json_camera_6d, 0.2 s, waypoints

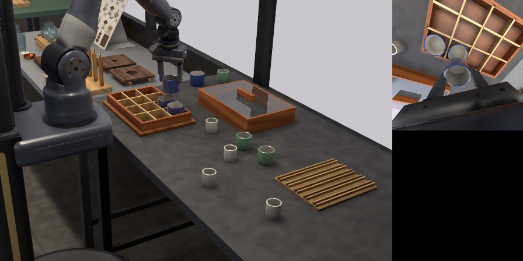R -88 -180 1864, 2 85 52, -95 -15 28, 56. Base. Camera 790, 3 -90 -44
{"arm": {"position": [-0.088, -0.180, 1.864], "rotation": [-0.322, 0.499, -0.804, -0.946, -0.154, 0.284], "gripper": 0.056}, "base": [0.000, 0.000, 0.000]}

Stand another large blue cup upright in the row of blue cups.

{"arm": {"position": [-0.128, -0.192, 1.891], "rotation": [-0.277, 0.510, -0.814, -0.961, -0.142, 0.238], "gripper": 0.048}, "base": [0.000, 0.000, 0.000]}
